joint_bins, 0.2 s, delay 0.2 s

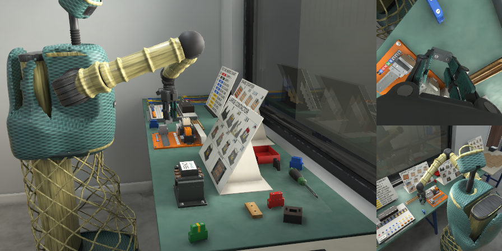R joints 109 2 73 115 102 68 -22, 460 236 85, 0 0 -100, 77 64 0, 36. Torso joints 621. Base. Camera 498 -1692 565, 3 96 -27, 100 -4 -3

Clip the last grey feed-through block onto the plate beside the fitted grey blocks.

136 142 131 140 134 131 133 59 128 128 128 128
